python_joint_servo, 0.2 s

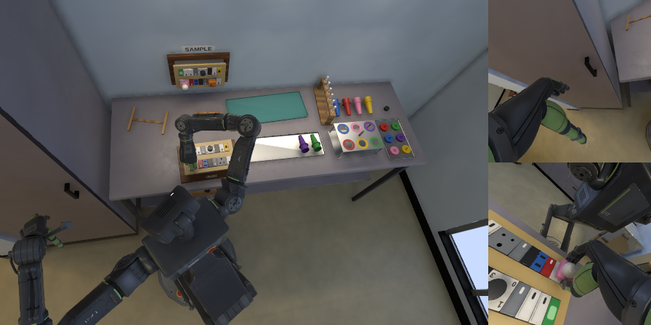R joints 135 48 -138 108 149 -86 -116, 324 -229 94, 0 0 -100, -88 47 0, 37, tips 13 20 124, 22 72 125, 5 73 125, -10 43 56, -22 42 51. L joints 34 116 11 118 117 -84 30, 302 358 305, 0 0 -100, -100 0 0, 96, tips 15 12 123, 21 -106 124, 4 -106 125, -13 -107 122, -28 -104 102. Torso joints 330. Base. Camera -202 59 1377, 27 -35 -90, -63 -77 11
right.servo_j([2.359, 0.834, -2.416, 1.889, 2.609, -1.496, -2.016])
right.gripper.move(0.037)
right.move_thumb(0.013, 0.020, 0.124)
right.move_index(0.022, 0.072, 0.125)
right.move_middle(0.005, 0.073, 0.125)
right.move_ring(-0.010, 0.043, 0.056)
right.move_little(-0.022, 0.042, 0.051)
left.servo_j([0.591, 2.030, 0.196, 2.055, 2.038, -1.472, 0.519])
left.gripper.move(0.096)
left.move_thumb(0.015, 0.012, 0.123)
left.move_index(0.021, -0.106, 0.124)
left.move_middle(0.004, -0.106, 0.125)
left.move_ring(-0.013, -0.107, 0.122)
left.move_little(-0.028, -0.104, 0.102)
torso.move(0.330)
base.move(0.000, 0.000, 0.000)

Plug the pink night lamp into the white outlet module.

right.servo_j([2.329, 0.846, -2.392, 1.891, 2.590, -1.495, -2.004])
right.gripper.move(0.023)
right.move_thumb(0.020, 0.067, 0.103)
right.move_index(0.021, 0.046, 0.116)
right.move_middle(0.005, 0.049, 0.115)
right.move_little(-0.021, 0.041, 0.052)
left.servo_j([0.587, 2.033, 0.200, 2.051, 2.041, -1.472, 0.518])
torso.move(0.329)
